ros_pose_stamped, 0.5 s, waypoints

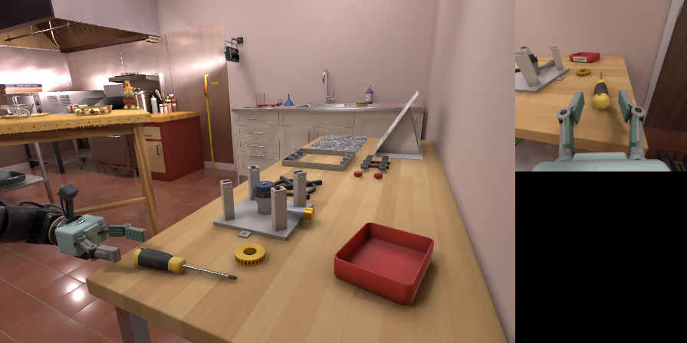R 546 -69 40, 15 -99 -5, -99 -15 0, 58. Base. Camera 239 -508 311, 85 44 -28, 44 -90 -4
pose: {position: {x: 0.5463, y: -0.0688, z: 0.0399}, orientation: {x: 0.549, y: -0.474, z: 0.520, w: 0.450}}
gripper: {position: 0.0575}
base: {forward: 0.0000, left: 0.0000, turn_left: 0.000}

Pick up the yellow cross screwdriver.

pose: {position: {x: 0.5512, y: -0.1011, z: 0.0165}, orientation: {x: 0.550, y: -0.475, z: 0.520, w: 0.449}}
base: {forward: 0.0000, left: 0.0002, turn_left: 0.000}
